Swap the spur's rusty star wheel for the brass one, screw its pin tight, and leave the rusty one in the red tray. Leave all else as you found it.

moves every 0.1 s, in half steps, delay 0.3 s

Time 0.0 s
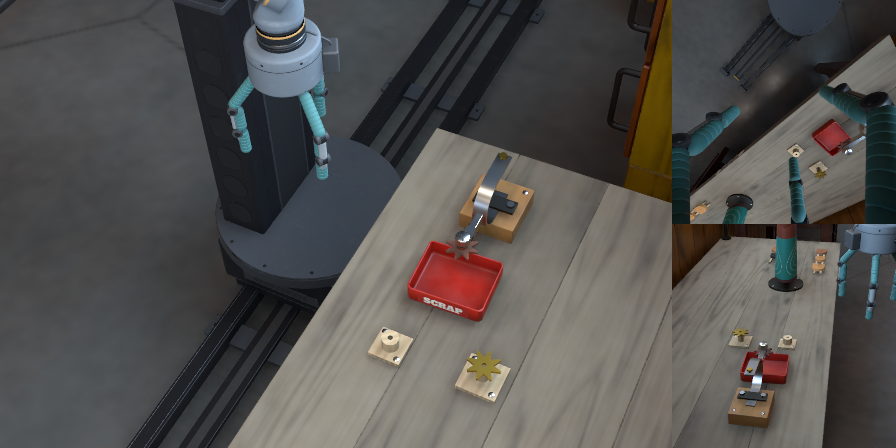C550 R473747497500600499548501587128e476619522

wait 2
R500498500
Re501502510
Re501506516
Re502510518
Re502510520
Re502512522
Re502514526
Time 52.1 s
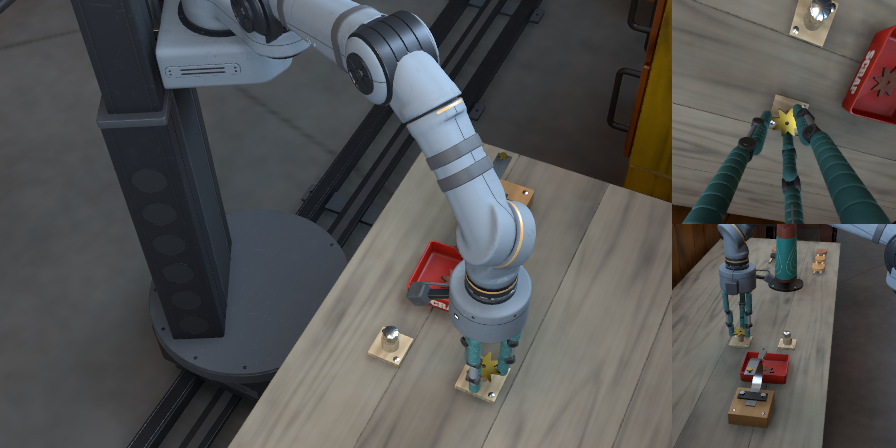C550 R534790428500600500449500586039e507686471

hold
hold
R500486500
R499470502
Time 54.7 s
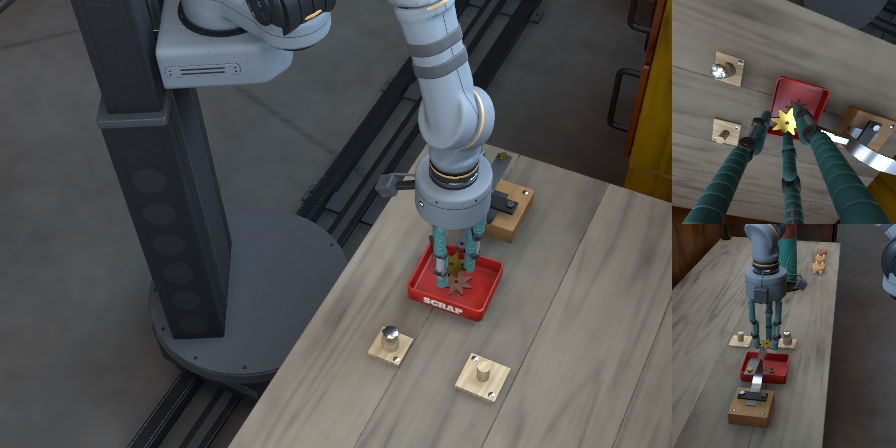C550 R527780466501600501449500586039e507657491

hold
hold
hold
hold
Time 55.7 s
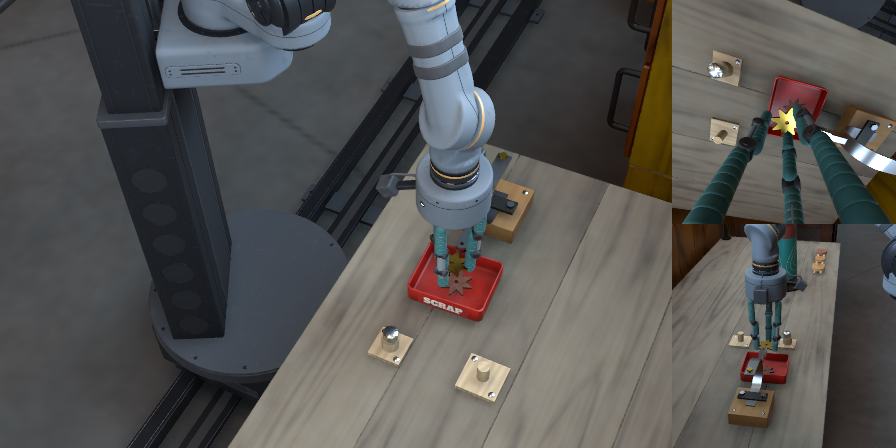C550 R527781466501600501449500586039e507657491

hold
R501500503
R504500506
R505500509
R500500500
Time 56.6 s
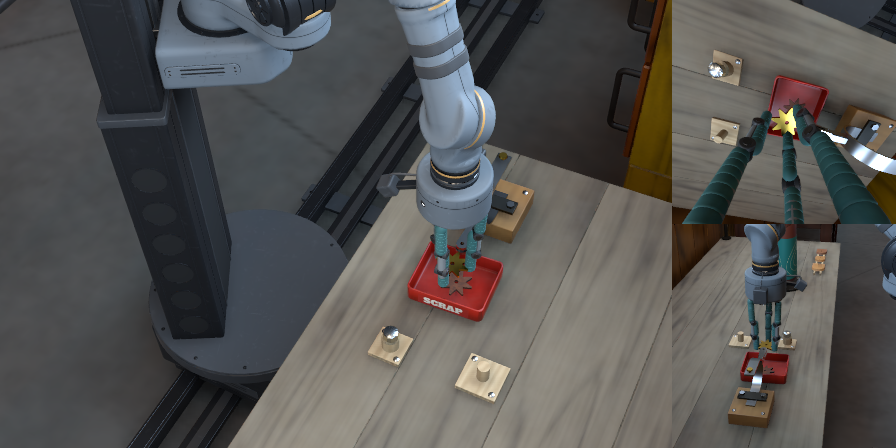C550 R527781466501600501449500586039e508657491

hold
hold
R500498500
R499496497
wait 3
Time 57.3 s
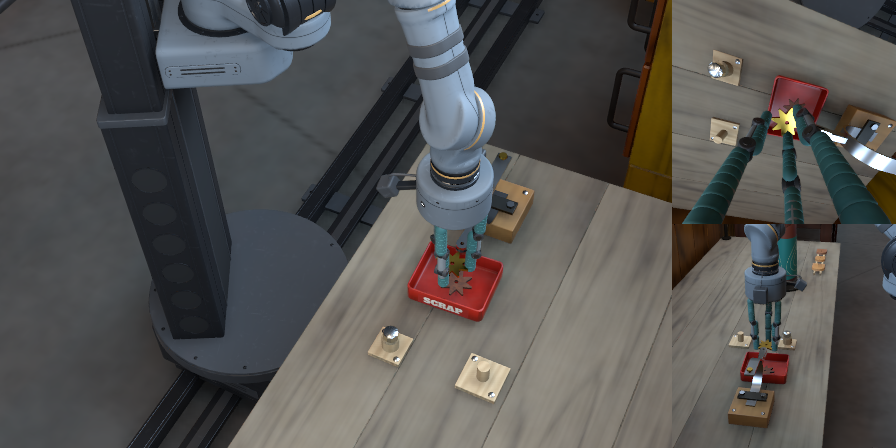C550 R527781466501600501449500586039e507657491

hold
R502500505
R503500508
R505500509
R500500500
hold
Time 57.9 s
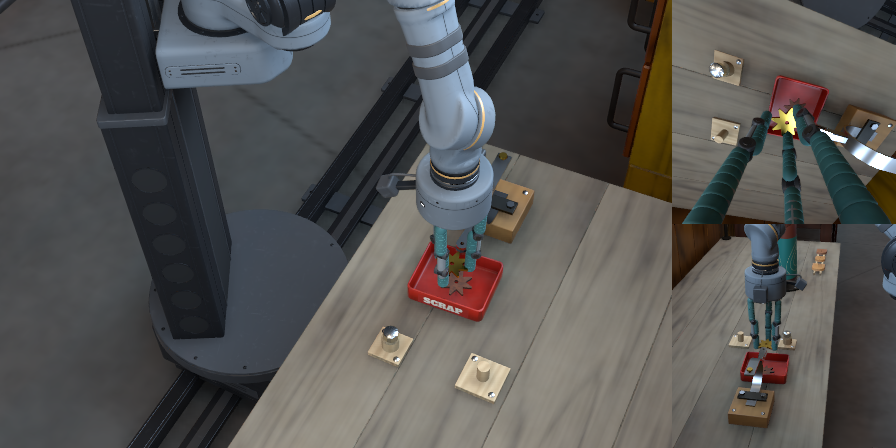C550 R527780466501600501449500586039e507657491

hold
hold
hold
hold
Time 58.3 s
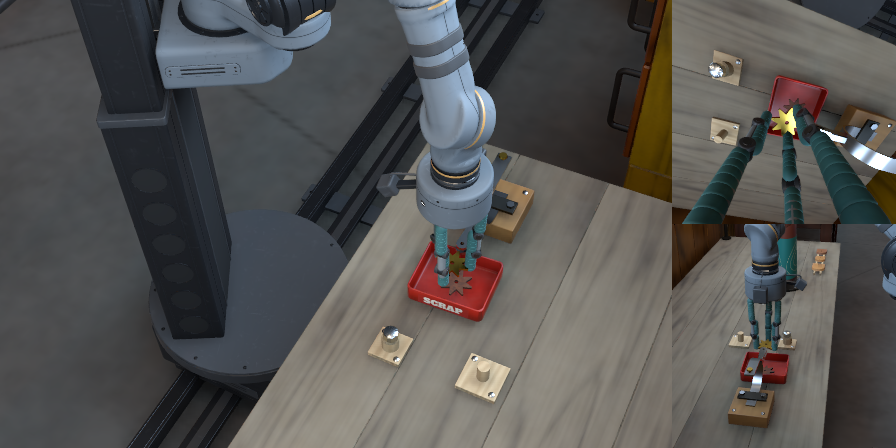C550 R527780466501600501449500586039e507657491

R498498499
hold
R499498497
hold
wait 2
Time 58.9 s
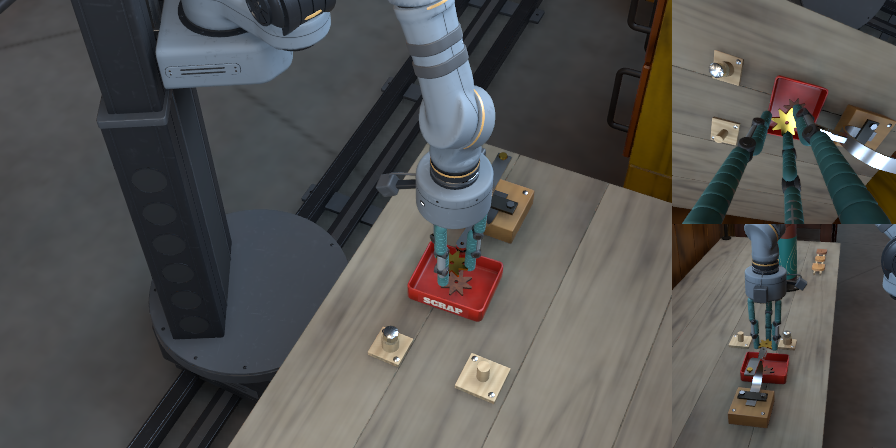C550 R527780466501600501449500586039e507656491

R501500503
R502500505
R505500509
R507500510
R505500509
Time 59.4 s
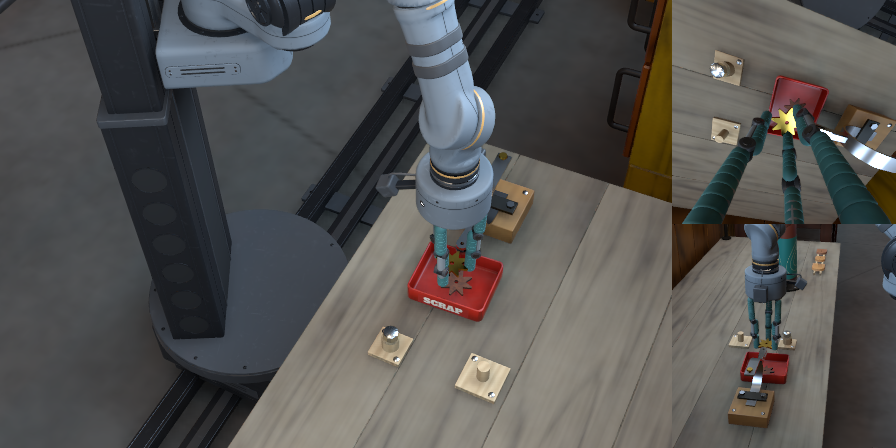C550 R527780466501600501449500586039e507656491

R505500509
R505498509
R507498510
R506500511
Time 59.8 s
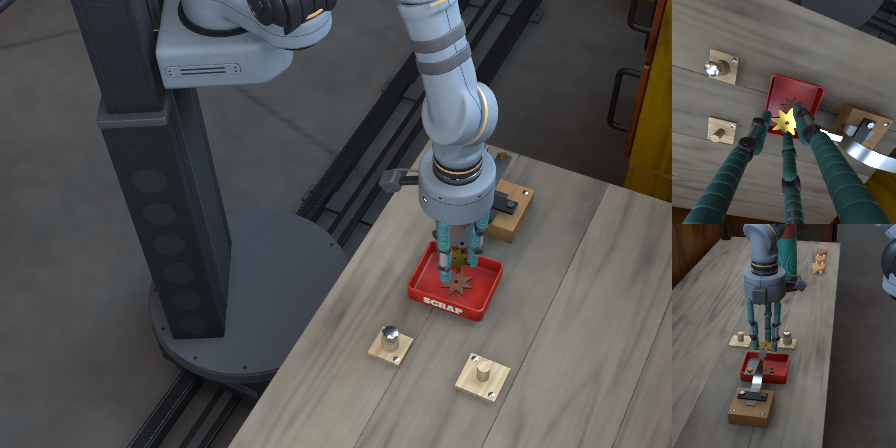C550 R528780468501600501449500586039e508656493

R504500511
R505500509
R505500509
R505500509
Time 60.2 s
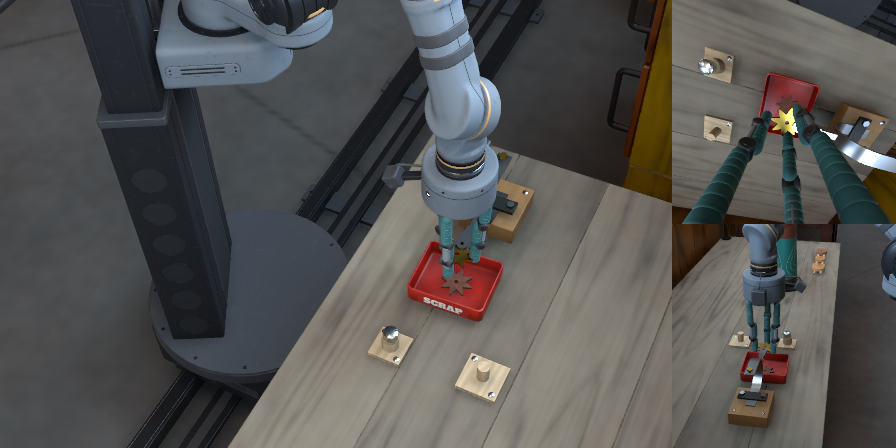C550 R529780470501600501449500586039e509656494

R505500509
R505500509
R505500509
R504500506
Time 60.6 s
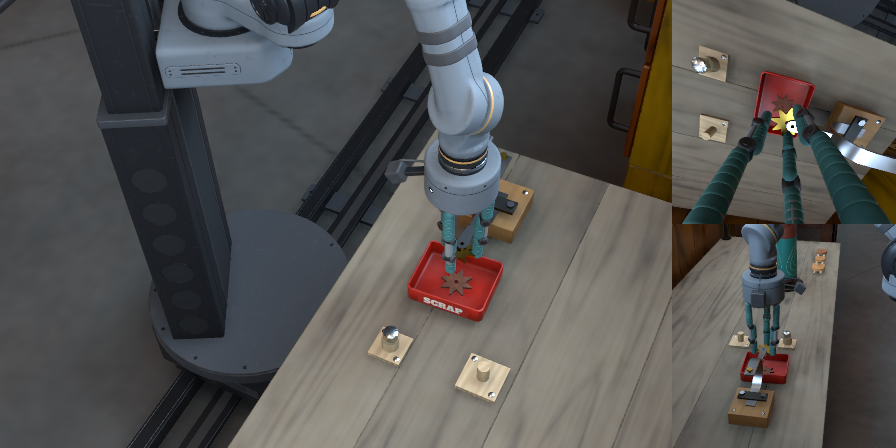C550 R530780472501600501449500586039e510655495

hold
hold
hold
R500502500500500500510
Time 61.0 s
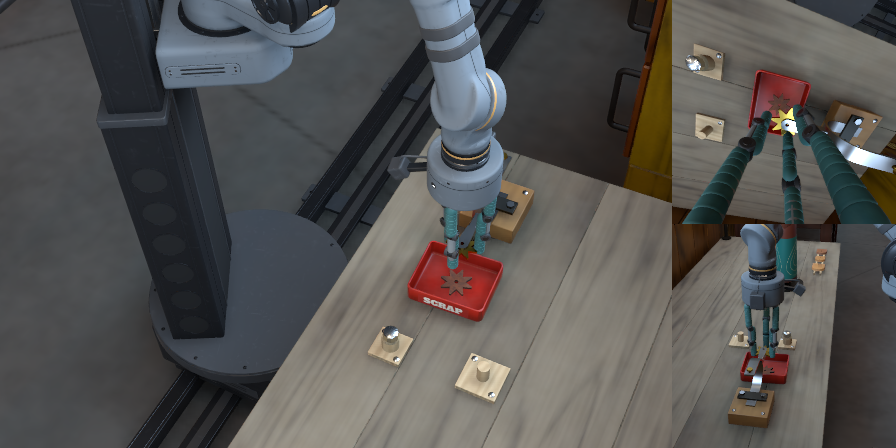C550 R531780474501600501449500586039e511655496

hold
R500504500
R500504500500500500510
hold
hold
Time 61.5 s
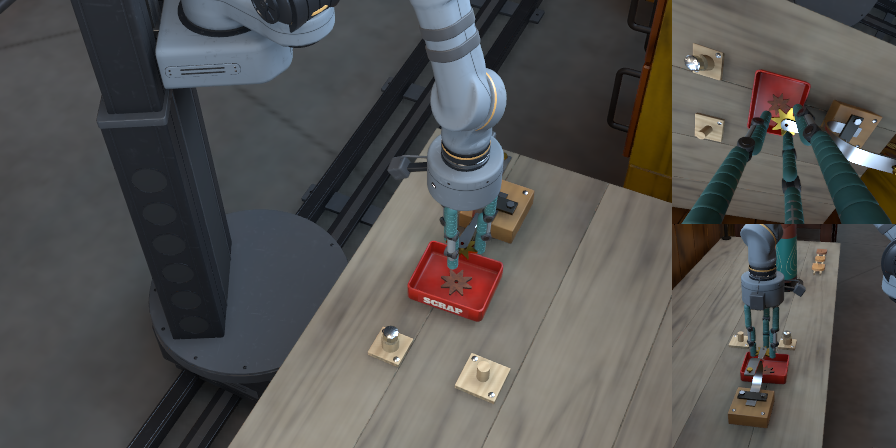C550 R531780474501600501449500586046e511656496

hold
R500486500
R498468499500498500483
R491452492500490500500
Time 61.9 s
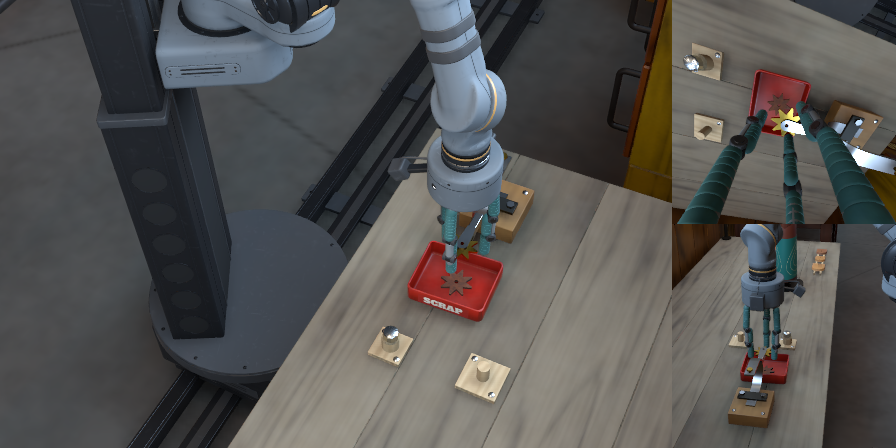C550 R531781474501600501449500586053e511656496

R480448480500482500500
R460472456500476500500
R442504438500470500500
R435524428500468500500
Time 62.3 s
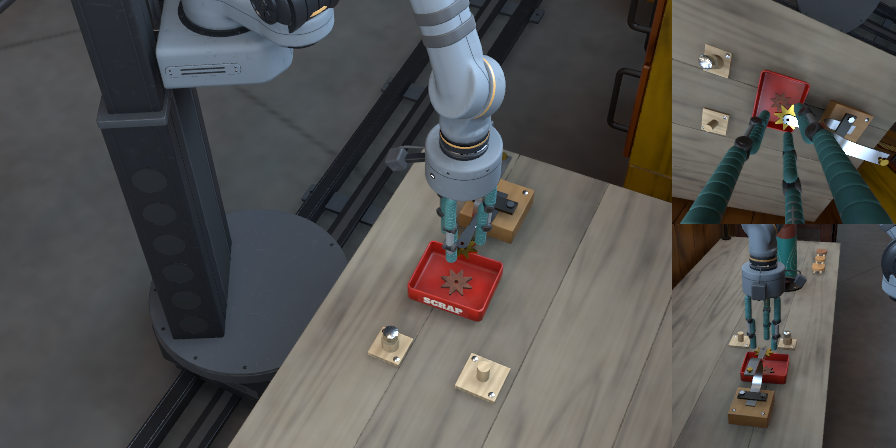C550 R529771472501600500443500582037e506650498

R435530430500470500500
R438532433498470499500
R442532438498472499500
R451530448497476501500
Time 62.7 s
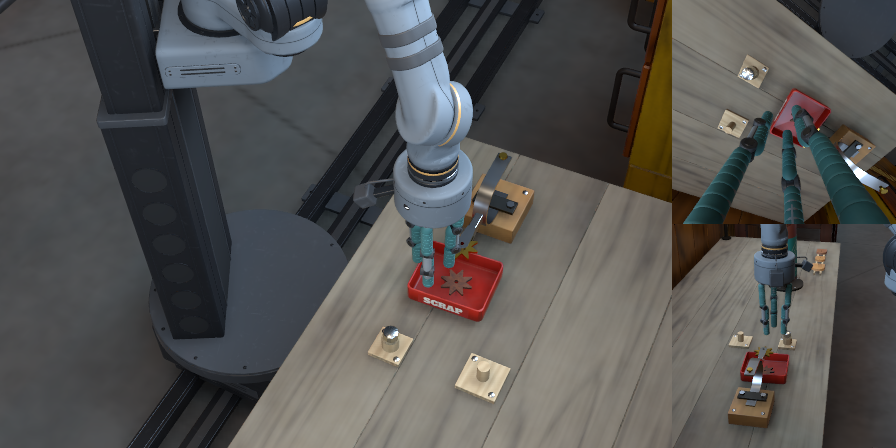C550 R518774459501600501428500569036e499652490

R463530460497480501500
R477526477497486501500
R490520489500492500500
R495510496500496500500
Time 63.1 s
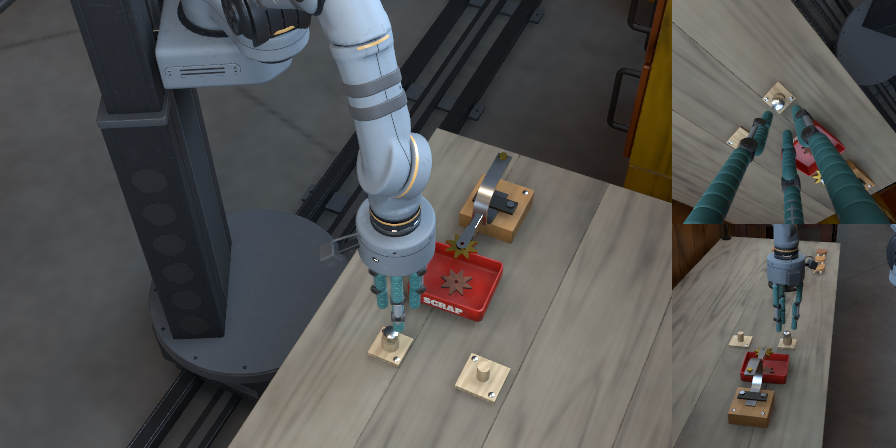C550 R505782446500600500415500552036e490659477

hold
hold
hold
R503508499
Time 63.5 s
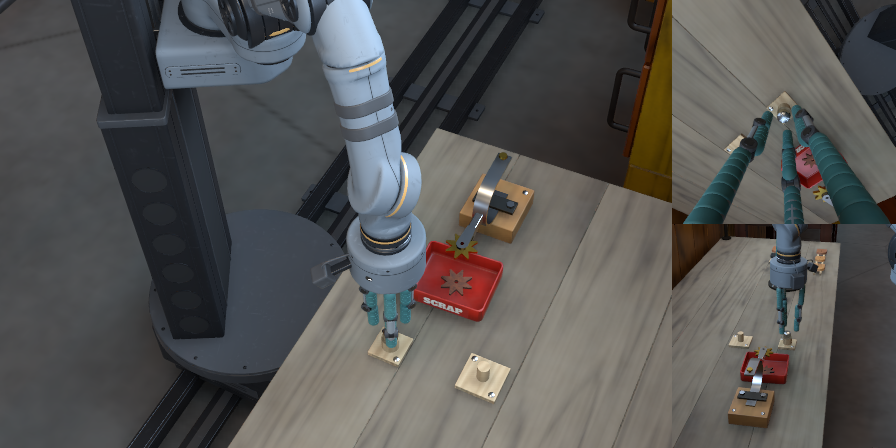C550 R503784444500600500413500548036e490662474

R503516499
R500522500
R500522500
R500518500
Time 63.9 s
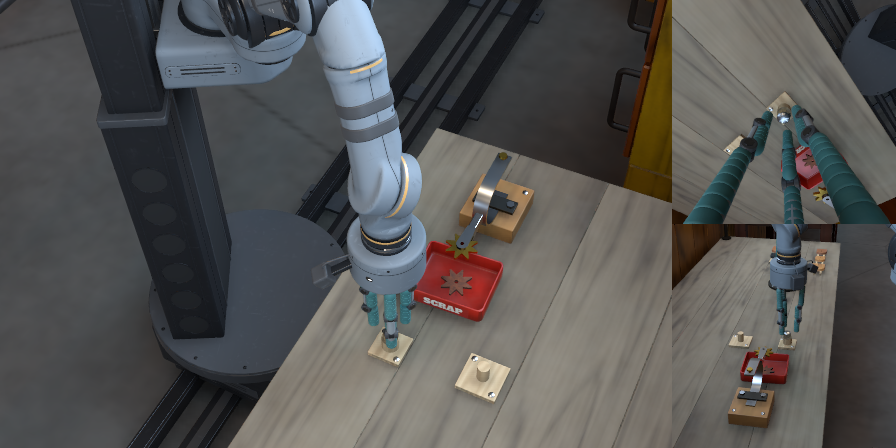C550 R504786444500600500413500549036e490662474

R500512500
R500508500
R500502500
hold
